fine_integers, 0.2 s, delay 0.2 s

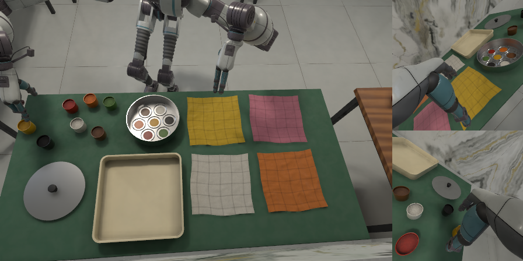R 787 -252 962, 0 0 -100, 97 23 0, 68, tips 22 -4 153, 22 114 157, 8 54 93. L 478 480 1010, 0 0 -100, -100 0 0, 119, tips 21 13 152, 30 -130 154, 6 -130 154. Base. Camera 1148 477 1850, -43 -5 -90, -22 97 5
78723,-25176,96157,-19466,-24590,-21,6828,2168,-438,15316,2202,11414,15692,835,5446,9266,47752,47960,101023,22203,-22211,25,11900,2138,1349,15194,2989,-12958,15360,575,-13009,15449,0,0,0

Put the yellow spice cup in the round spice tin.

82654,-31304,93277,-18145,-25636,-110,6516,2109,355,15335,2176,12404,15480,834,5445,9254,47760,47965,101011,22204,-22201,-1,11900,2138,1349,15194,2989,-12958,15360,575,-13009,15448,1,-2,-1
